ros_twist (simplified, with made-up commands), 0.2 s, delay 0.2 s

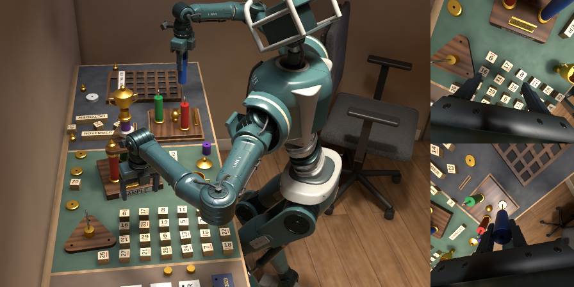R 483 -165 241, 1 1 -100, 4 -100 -1, 31. L 333 407 135, 11 -9 -99, -65 -76 0, 86. Base. Camera -309 1398 1202, 30 -74 -60, -91 -41 4

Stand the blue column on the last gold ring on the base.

right_twist: {linear: {x: 0.000, y: 0.001, z: -0.033}, angular: {x: 0.00, y: 0.00, z: 0.00}}
right_gripper: {position: 0.000}
left_twist: {linear: {x: 0.000, y: 0.000, z: 0.000}, angular: {x: 0.00, y: 0.00, z: 0.00}}
left_gripper: {position: 0.086}
cmd_vel: {linear: {x: 0.000, y: 0.000}, angular: {z: 0.00}}
